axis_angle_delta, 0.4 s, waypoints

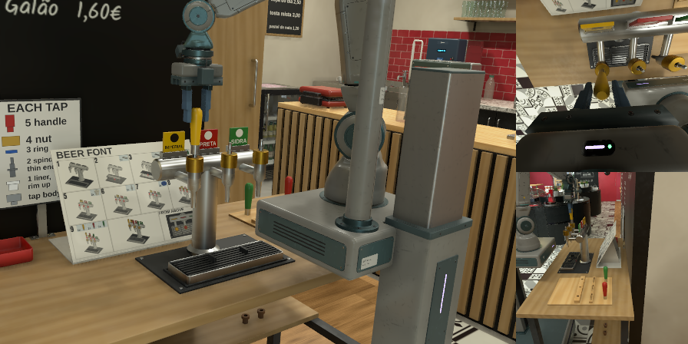R 296 308 396, 0 0 -100, -2 -100 0, 36. Base. Camera -741 994 581, 74 -63 -24, -64 -77 6

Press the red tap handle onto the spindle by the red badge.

position: 1.6 -3.0 6.3; rotation: -0.97 0.14 -0.18 0.5
base: 0.0 0.0 0.0
